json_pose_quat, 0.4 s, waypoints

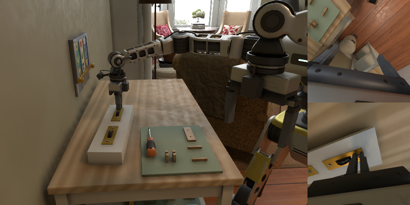R 442 -585 67, 0 0 -100, -70 -72 0, 8. L 463 51 249, 0 0 -100, 0 100 0, 110. Base. Camera 878 272 483, -54 -75 -39, -81 59 0
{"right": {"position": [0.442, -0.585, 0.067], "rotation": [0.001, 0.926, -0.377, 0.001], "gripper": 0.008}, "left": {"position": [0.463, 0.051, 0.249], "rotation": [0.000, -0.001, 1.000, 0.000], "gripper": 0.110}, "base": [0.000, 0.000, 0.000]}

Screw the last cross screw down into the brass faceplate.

{"right": {"position": [0.441, -0.584, 0.067], "rotation": [0.000, 0.670, -0.743, 0.002], "gripper": 0.000}}
